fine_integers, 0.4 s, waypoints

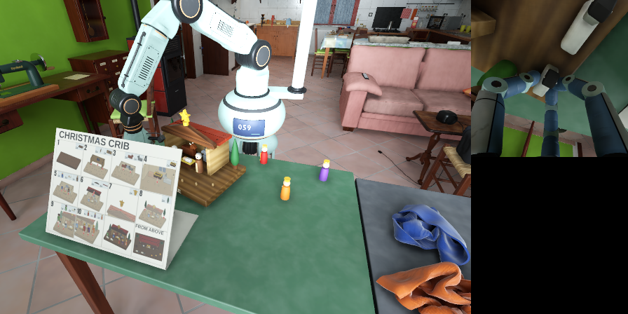R 374 -374 49, -15 -4 -99, 88 -46 -12, 12, tips 0 -22 146, 7 7 143, -7 8 143. Base. Camera 1088 76 559, -84 -11 -54, -14 99 0
37407,-37397,4871,-26327,-16075,2284,1197,0,-2173,14643,656,749,14343,-699,751,14315,0,0,0

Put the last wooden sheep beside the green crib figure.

37409,-37396,4665,-26339,-16085,2276,852,0,-1882,14447,1138,643,14424,-1191,744,14409,0,-11,-2
